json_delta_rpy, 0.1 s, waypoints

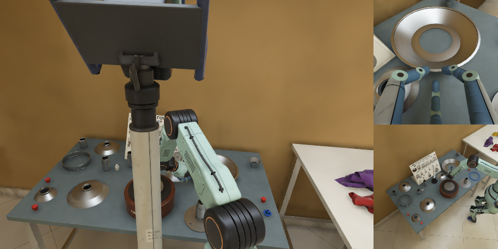R 579 -13 74, 32 -67 -67, -93 -8 -37, 29, tips 0 -23 147, 20 11 146, -19 11 146. Base. Camera -399 199 913, 87 -16 -47, -16 -99 4

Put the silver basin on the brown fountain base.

{"arm": {"position": {"x": 5.5, "y": -13.0, "z": -14.5}, "rotation": {"roll": 0.2, "pitch": 0.0, "yaw": -0.1}, "thumb": {"thumb_x": 0.0, "thumb_y": 0.3, "thumb_z": 0.3}, "index": {"index_x": 0.2, "index_y": 0.0, "index_z": 0.8}, "middle": {"middle_x": -0.3, "middle_y": 0.1, "middle_z": 0.9}}}
